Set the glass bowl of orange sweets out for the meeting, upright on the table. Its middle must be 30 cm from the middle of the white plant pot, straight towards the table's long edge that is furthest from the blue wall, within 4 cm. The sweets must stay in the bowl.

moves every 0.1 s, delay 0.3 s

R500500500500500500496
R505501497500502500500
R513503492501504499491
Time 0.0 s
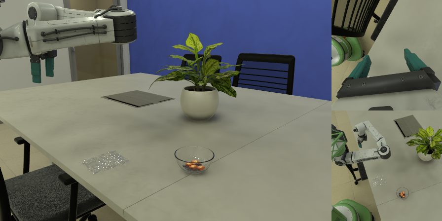C516 R386542509487599507504494600094e468495471

R524505484501507498500
R533506477501510498487
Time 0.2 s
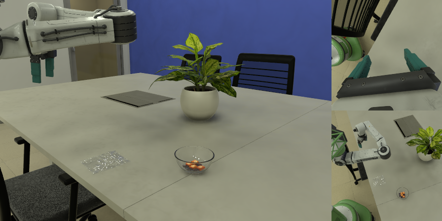C516 R386542509487599507504494600094e468495471

R540508473501512497500
R543509471501514497496
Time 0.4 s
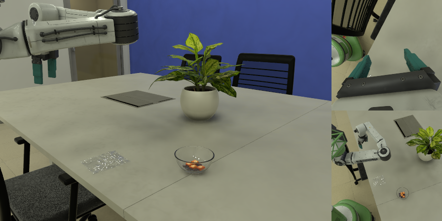C516 R390543507488599508508493599089e470496468

R544509469501514497500
R545508469501514496496
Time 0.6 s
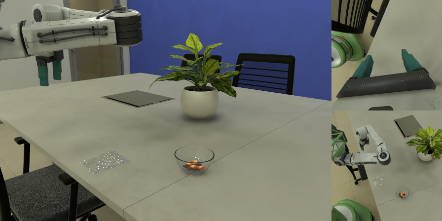C516 R398544501490599510516492598080e473497458

R545508469501514496500
R544509469501514497495
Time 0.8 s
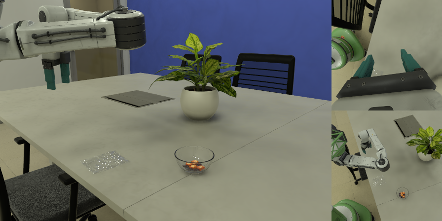C516 R407546495494599511526491596076e477498445

R545509469501514496500
R544509469501514496496
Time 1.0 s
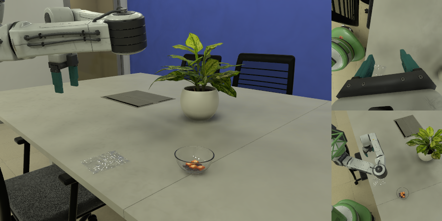C516 R417548489498599513536489593072e478500429

R544509468501514496500
R545509469502514497496
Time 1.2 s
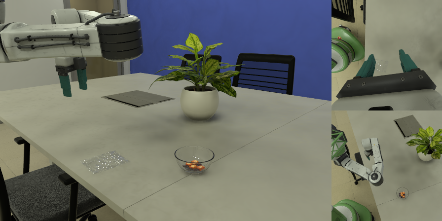C516 R427550482501599514545487588068e477503414

R545509469502514497500
R545509469501514496495
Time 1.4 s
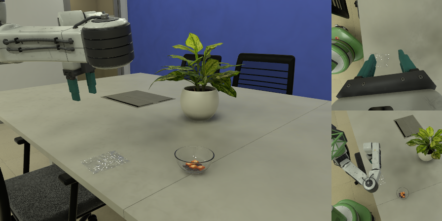C516 R436552476505599515553485583063e473505399

R544510469501514496500
R544510469501514496496
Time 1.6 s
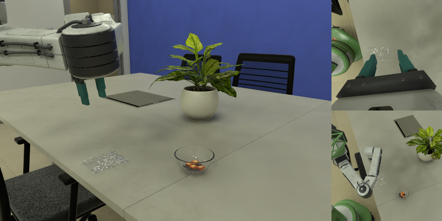C516 R446554469509598516561482577060e467508386

R544510469501514497500
R544511469501514497496
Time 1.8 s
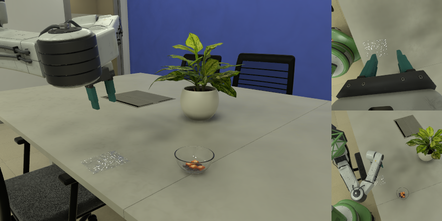C516 R455556463513598515568480570055e461511375

R545512469501514496500e478512481
R544513470501514496495
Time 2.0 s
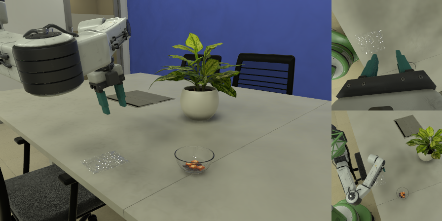C516 R465558456517597515575478563051e454513367

R544515471502514496500
R544516471502514496500
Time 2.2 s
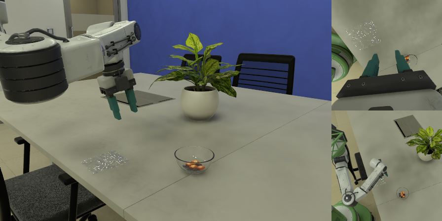C516 R474561450520597514580476554047e449514362

R540517475501512497500
R534519480501511497500
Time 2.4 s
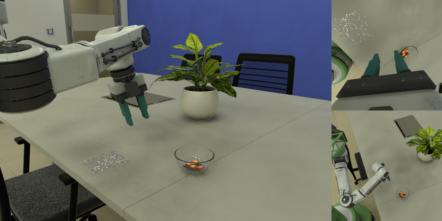C516 R484564444524596513585473546042e445517359

R525518487501509497500
R515515494501506498500
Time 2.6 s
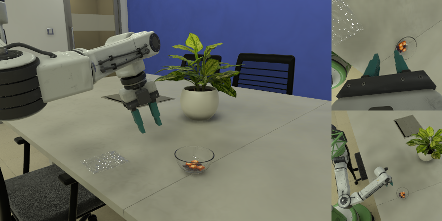C516 R493568438527595511588470536042e442519357

R507509498500503499500
R503503500
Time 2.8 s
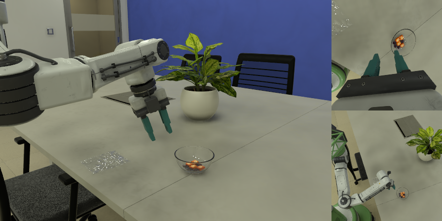C516 R500572434530595510590468529042e441521357

hold
R500500500
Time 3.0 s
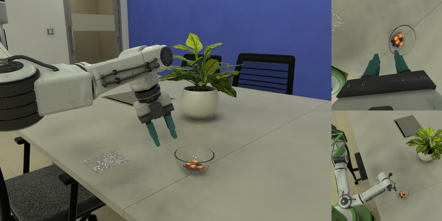C516 R503575433531595509591468526042e441524357

hold
R502505501
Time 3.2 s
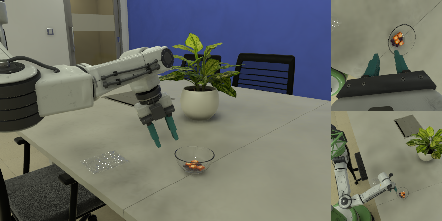C516 R503575433531595509591467526042e441524357

R506512503500500500486e502510504
R510522506500499500500e505516509
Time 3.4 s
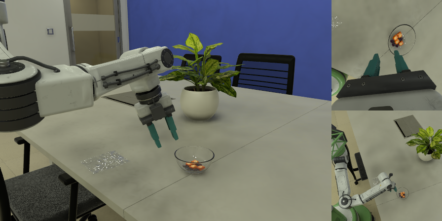C516 R503575433531595509591467526042e441524357

R514529509
R514530509
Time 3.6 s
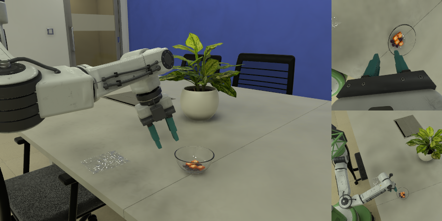C516 R504577433532594509591467526042e441524358

R511526506500499499500
R507519503
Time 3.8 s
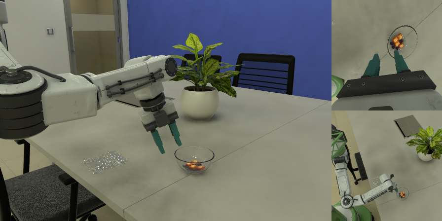C516 R506582435531595509591467527042e442528359

R505512500500500500472
R502507500
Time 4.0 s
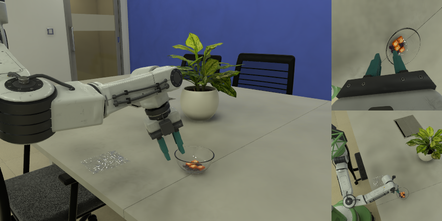C516 R509588436531595509591468527030e444531362

R501504501
hold
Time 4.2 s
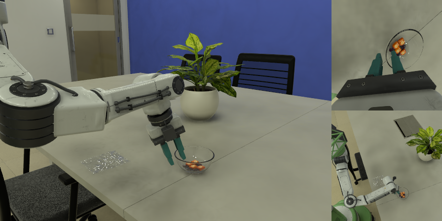C516 R511592437532594509590467527023e445533363

R499501500500500500500
hold
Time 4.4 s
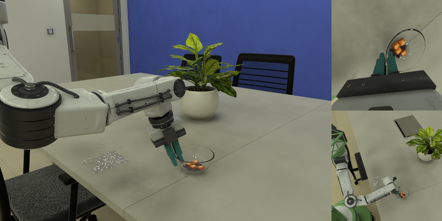C516 R511593437531594509590467527006e445534364

hold
R499495501500500501507
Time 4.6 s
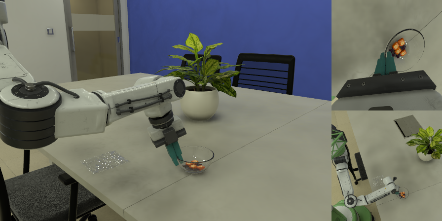C516 R511593437532594509590467527005e445534364

R499489501
R500482502
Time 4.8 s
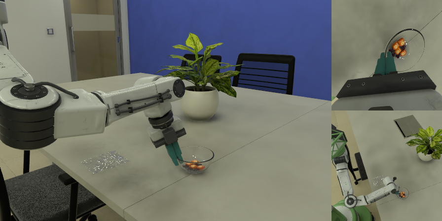C516 R511593437532594510590466527005e445534364

R500479503500500499500
R499482504
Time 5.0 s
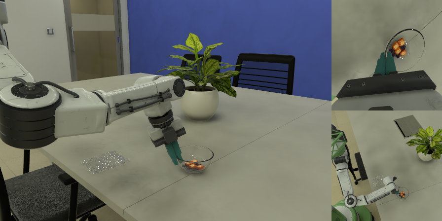C516 R511592437531595509591467527005e445534364

R499488504
R500494503
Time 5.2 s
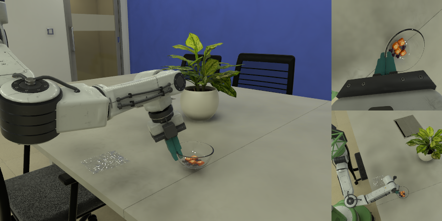C516 R511588438531595509591467527005e446532364

hold
hold
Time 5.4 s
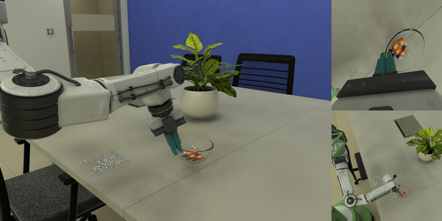C516 R511585439531594509591467527005e447529364

hold
R497499507
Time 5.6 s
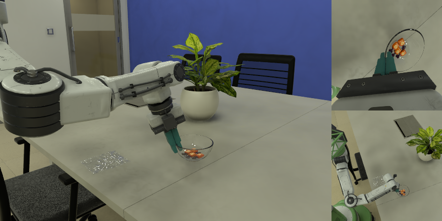C516 R511584439531594509590467527005e447529364

R493498515500499499500e506504508
R490498525
R487498533500498500500
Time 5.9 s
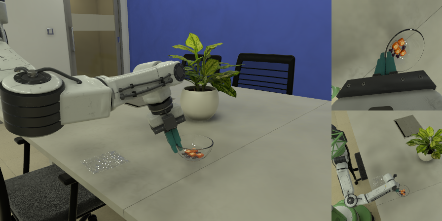C516 R511584439532594509591467527005e447529364

R484498541500498500500
R481497546500498500500
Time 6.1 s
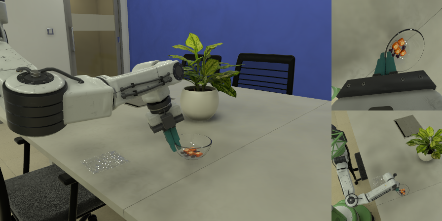C516 R509584442532594509590467527005e448529365

R481497548501498500500
R481498548501497500500e522504534
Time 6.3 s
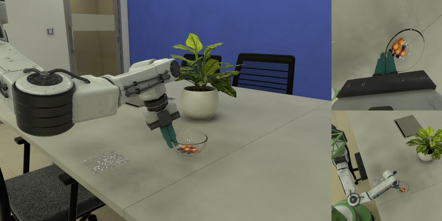C516 R507584449532594510590467528005e451530369

R481499548e521506537
R480499549500498499500e521505540
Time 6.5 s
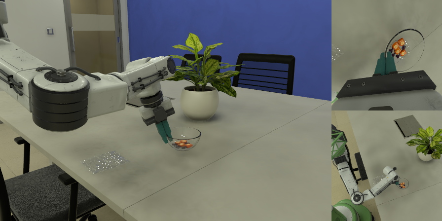C516 R503583458531594510590467530005e456530375

R480500548500497499500
R480501548
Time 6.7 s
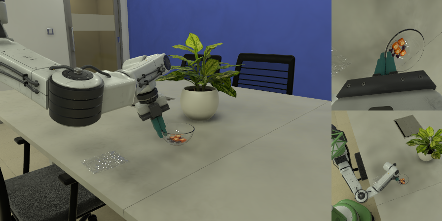C516 R498583468531595511589467531005e461530382

R481502548501498500500
R481503548501497500500
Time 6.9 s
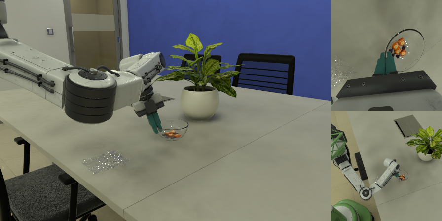C516 R494583479531594511589467532005e465531390

R482505546e509505546
R483508543500498499500e505508544
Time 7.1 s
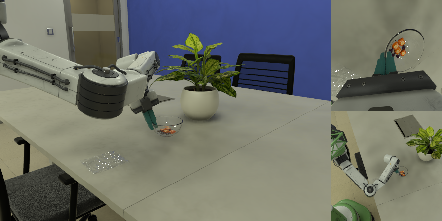C516 R490583489531594512588467534005e469532399

R485511536
R488513527
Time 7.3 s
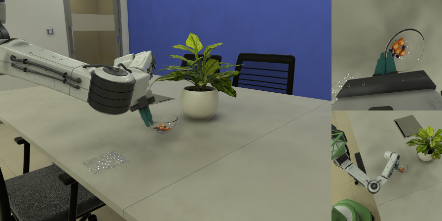C516 R486584499530594513588467536005e472532409

R493514517501499500500
R496512509
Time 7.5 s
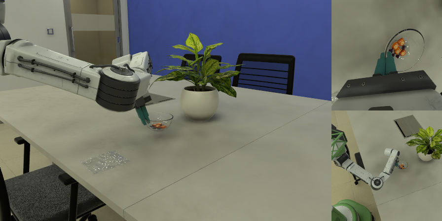C516 R482586509530594513587467537005e473534419

R499509503
R499507501
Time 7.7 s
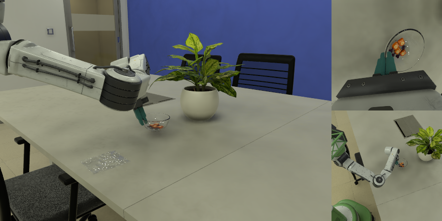C516 R479589515531594513587467537005e473535425

hold
R500502500
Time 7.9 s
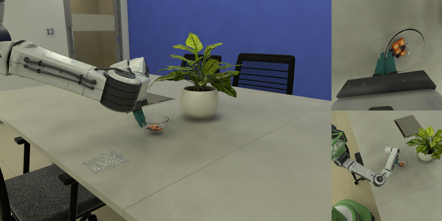C516 R478592517530594513587467538005e473537427

hold
hold
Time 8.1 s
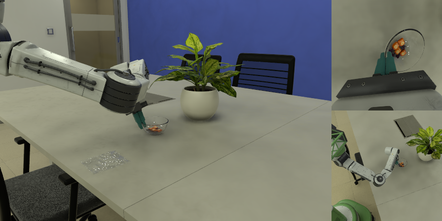C516 R478593517530594514586467538005e472538427

R500499500500500500500
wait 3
R500500500500500500514
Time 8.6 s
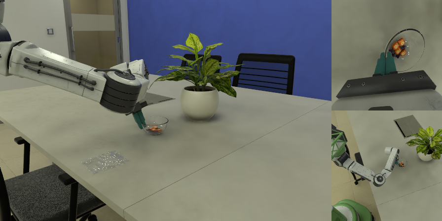C516 R478593517531594514586466537005e472537427

hold
hold
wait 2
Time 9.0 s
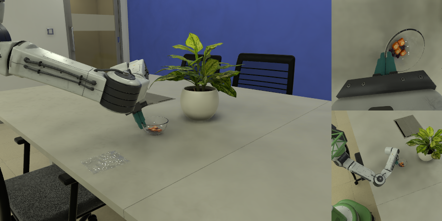C516 R478593517530594514587467537005e472537427

hold
R499497499500500500517
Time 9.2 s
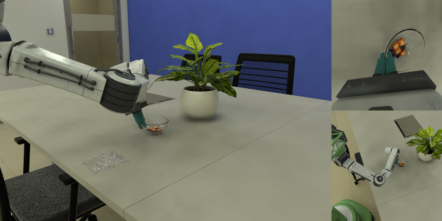C516 R478593517530594514587467537009e472537427

R496489498
R492477497499500501540
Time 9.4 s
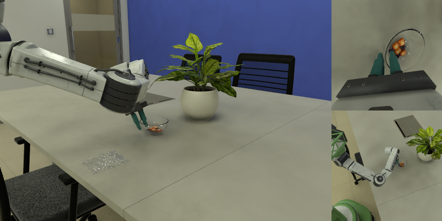C516 R478593517531594514586467537019e472537427

R488464495499500501540
R486456494500500501540
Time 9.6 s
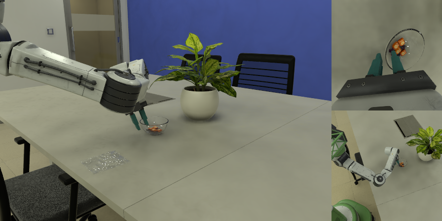C516 R478592517530594514586467537032e472537427

R486456493500500501540
R488463495e504484503
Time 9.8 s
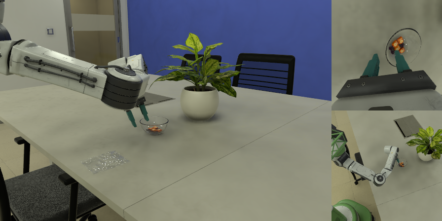C516 R476587516530595513587467538049e473535427

R491473497e503486504
R494484498e503485502
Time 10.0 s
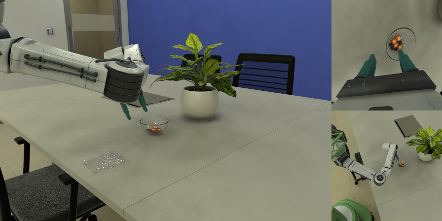C516 R473577515529595513587468538067e475530427

R497493498
hold
